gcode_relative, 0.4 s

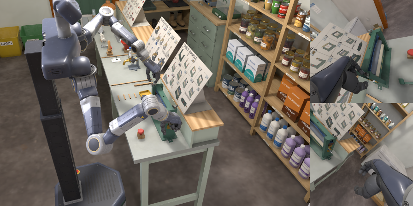R 424 -439 326, 1 0 -100, 97 26 1, 40, tips 15 20 124, 23 74 125, 6 75 125, -10 40 66, -21 39 59. L 505 92 255, 3 0 -100, -68 73 -2, 13, tips 16 -24 125, 16 -60 122, 6 -44 75, -10 -41 66, -21 -39 60. Base. Camera 48 -1355 1243, 25 75 -61, 96 -29 2

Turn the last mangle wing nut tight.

T1 G91 G1 X2.6 Y-0.1 Z-1.0
T2 G91 G1 X-8.0 Y-7.4 Z14.5 A0.1 B0.3 C0.1 S36.8
T2 M100 (index) 0.9 -0.8 0.3
M100 (base) 0.5 -0.2 -0.1
